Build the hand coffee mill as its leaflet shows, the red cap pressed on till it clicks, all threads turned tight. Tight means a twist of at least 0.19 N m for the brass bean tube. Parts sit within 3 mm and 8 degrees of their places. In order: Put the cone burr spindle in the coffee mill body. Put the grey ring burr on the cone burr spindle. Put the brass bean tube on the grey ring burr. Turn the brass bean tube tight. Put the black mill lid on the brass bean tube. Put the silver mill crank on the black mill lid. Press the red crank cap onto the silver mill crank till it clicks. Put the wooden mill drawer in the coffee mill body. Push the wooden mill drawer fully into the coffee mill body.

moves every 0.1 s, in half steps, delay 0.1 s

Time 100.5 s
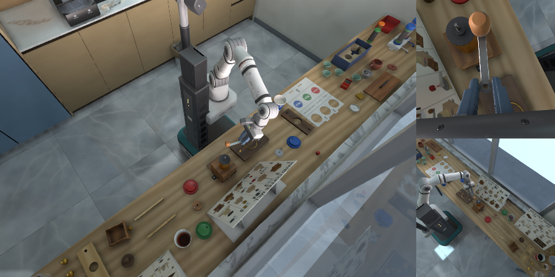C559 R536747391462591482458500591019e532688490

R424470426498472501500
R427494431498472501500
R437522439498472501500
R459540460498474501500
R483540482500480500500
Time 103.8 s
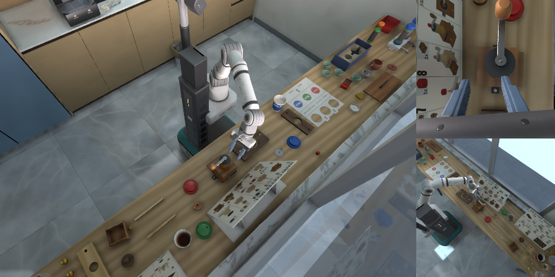C559 R538752380474591467423501564045e531689488

R615526521500464500500
R615526521499466498500
R615526521499466498500
R615526524500466500500
R615526521500466500500
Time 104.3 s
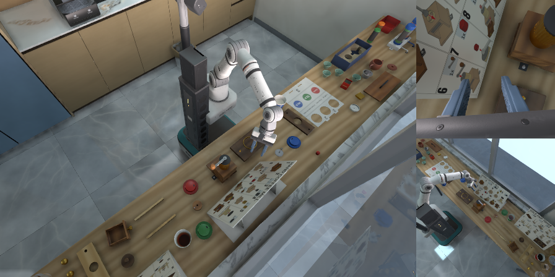C559 R568759385485590460407501537045e539689491

R615528521499466498500
R615526521499466498500
R615524524499466498500
R615526521499466498500
R614526522499468498500
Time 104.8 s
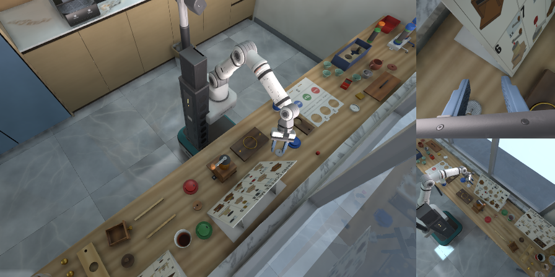C559 R597765390497590457400501508045e549693490

R614526522499468498500
R615526524497468499500
R615526524497468499500
R615526524497470499500
R614526522499470498500
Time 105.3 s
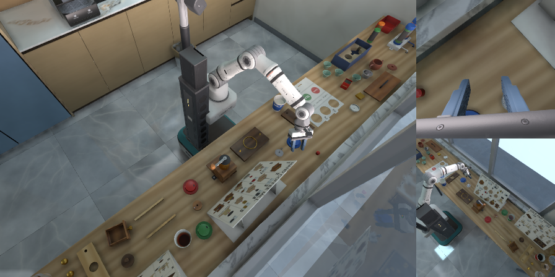C559 R629773397511589456402501478045e561699488

R615526524497470499500
R614528522497470499500
R609534523497472499500
R598540521499476498500
R572544517499482498500
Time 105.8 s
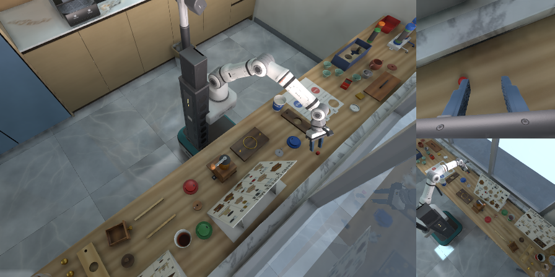C559 R655779402520589458410500456045e575711485

R543542510499488498500
R517524503
R504508499499498498500
hold
hold
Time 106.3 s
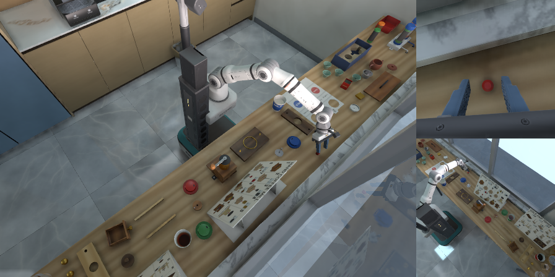C559 R663786403524588459414501450045e579714484

R500500500
hold
R498506501
R498520501
R498534501
R498544501500498500500
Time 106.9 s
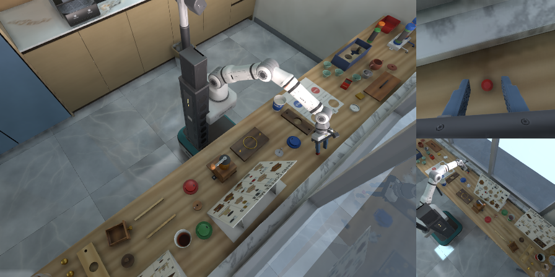C559 R663789404524588459413501450045e579715484

R498544501
R499534498
R500522500
hold
hold
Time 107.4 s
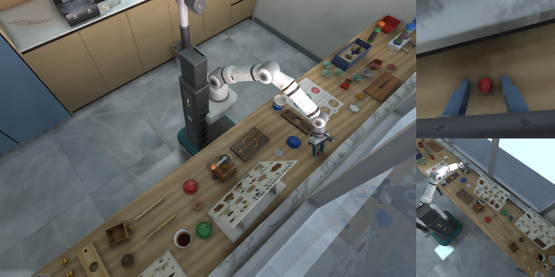C559 R662797403525588459414501449045e580717483

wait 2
R500500500500500500460
R500500500500500500460
R500500500500500500460
hold
R500500500500500500465
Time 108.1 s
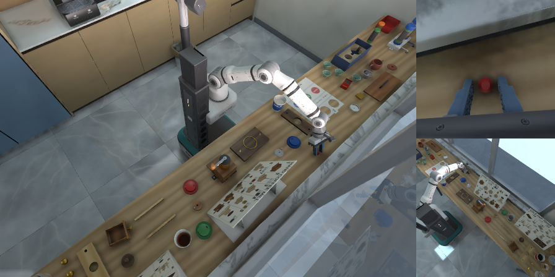C559 R662797404525588459414501449026e580717483

hold
hold
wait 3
R492478498500502500500
R481458496500504500500
R451444492500508500500
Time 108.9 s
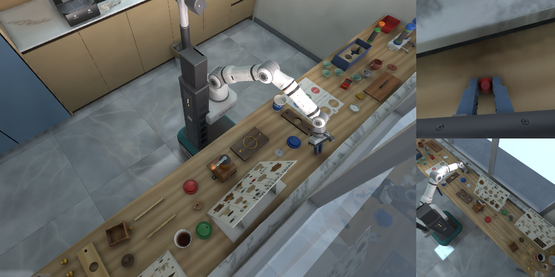C559 R661793403524588459413501450020e579715483

R425448488500510500500
R402454484500514500500
R394460482501514502500
R391468482501516502500
R391468482501516502500
